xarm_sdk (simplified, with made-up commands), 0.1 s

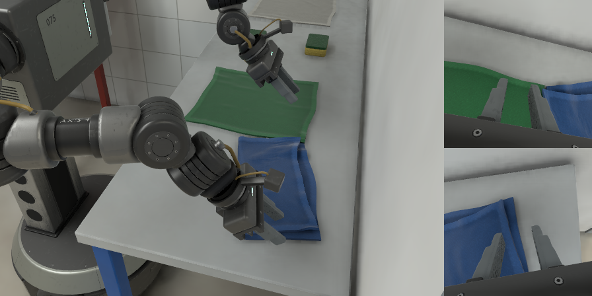R 732 -369 876, 57 26 -78, 24 -96 -14, 38. L 699 -9 923, 69 3 -73, 2 -100 -2, 30. Camera 772 -848 1446, -21 74 -64, 96 28 0
right.set_servo_cartesian([732.1, -369.2, 876.1, -169.8, -37.7, 7.6])
right.set_gripper_position(296)
left.set_servo_cartesian([699.5, -9.2, 923.3, -178.1, -43.5, 0.0])
left.set_gripper_position(230)

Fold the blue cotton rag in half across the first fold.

right.set_servo_cartesian([731.9, -367.9, 876.8, -169.9, -37.7, 7.7])
left.set_servo_cartesian([686.6, 37.2, 940.0, -178.5, -44.1, -8.7])
